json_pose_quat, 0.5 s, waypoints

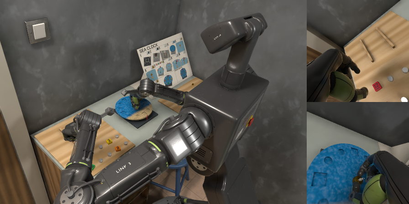R 500 -99 37, 0 0 -100, 88 -48 0, 6, tips 19 32 106, 18 62 108, 6 45 63, -10 43 56, -22 42 51. L 433 296 117, 0 -1 -100, -100 6 0, 21, tips 15 -22 125, 15 -71 126, 7 -44 74, -10 -40 66, -22 -39 59. Base. Camera -164 679 864, 45 -65 -61, -77 -63 9
{"right": {"position": [0.500, -0.099, 0.037], "rotation": [0.001, -0.860, -0.510, -0.003], "gripper": 0.006, "thumb": [0.019, 0.032, 0.106], "index": [0.018, 0.062, 0.108], "middle": [0.006, 0.045, 0.063], "ring": [-0.010, 0.043, 0.056], "little": [-0.022, 0.042, 0.051]}, "left": {"position": [0.433, 0.296, 0.117], "rotation": [0.003, 0.685, -0.729, 0.004], "gripper": 0.021, "thumb": [0.015, -0.022, 0.125], "index": [0.015, -0.071, 0.126], "middle": [0.007, -0.044, 0.074], "ring": [-0.010, -0.040, 0.066], "little": [-0.022, -0.039, 0.059]}, "base": [0.000, 0.000, 0.000]}

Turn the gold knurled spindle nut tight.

{"right": {"position": [0.501, -0.102, 0.036], "rotation": [0.001, -0.595, -0.804, 0.000], "gripper": 0.012, "thumb": [0.019, 0.028, 0.106], "index": [0.017, 0.066, 0.108], "middle": [0.007, 0.044, 0.063], "ring": [-0.010, 0.042, 0.056]}, "left": {"position": [0.433, 0.295, 0.117], "rotation": [0.002, 0.685, -0.728, 0.004], "gripper": 0.020, "index": [0.015, -0.071, 0.125], "ring": [-0.010, -0.041, 0.066], "little": [-0.021, -0.039, 0.059]}, "base": [0.000, 0.000, -0.001]}
